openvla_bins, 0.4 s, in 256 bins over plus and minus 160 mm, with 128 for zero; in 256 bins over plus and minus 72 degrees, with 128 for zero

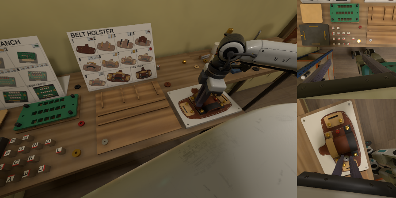R 238 12 522, 0 62 79, -15 78 -61, 22. L -378 98 125, 0 62 79, 90 -34 27, 128. Base. Head -25 52. Camera 473, 0 -62 -79

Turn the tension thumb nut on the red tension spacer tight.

128 128 128 128 128 128 74 128 128 128 128 128 128 255 128 128 128 128 128
